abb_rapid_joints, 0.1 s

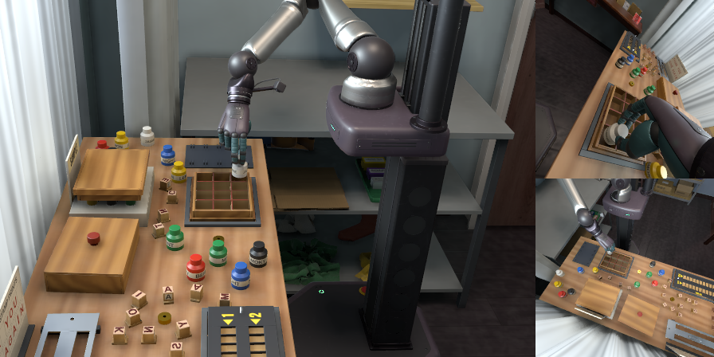R joints 71 75 72 124 -59 38 -48, 382 40 896, -1 0 -100, 19 98 0, 18, tips 14 29 124, 23 62 125, 6 62 125, -10 42 56, -22 42 51. Torso joints 736. Base. Camera 465 1538 1693, -9 -86 -50, -100 8 5
MoveAbsJ [71.3,75.4,71.9,124.1,-58.6,37.5,-47.7], vmax, fine, tool0;
g_MoveTo 17.8;
Set_thumb [14.3,29.3,124.1];
Set_index [23.5,62.0,125.3];
Set_middle [6.2,62.1,125.0];
Set_ring [-10.4,42.1,56.1];
Set_little [-22.0,41.8,51.3];
Set_torso [736.2];
Set_base [0.0,0.0,0.0];

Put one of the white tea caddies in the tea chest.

MoveAbsJ [71.5,76.0,71.6,124.1,-58.7,37.2,-48.0], vmax, fine, tool0;
g_MoveTo 3.1;
Set_thumb [16.4,46.1,119.1];
Set_index [22.3,53.2,122.4];
Set_middle [6.1,54.7,122.1];
Set_ring [-10.1,41.9,56.4];
Set_little [-21.5,41.8,51.3];
Set_base [-0.1,0.0,0.0];
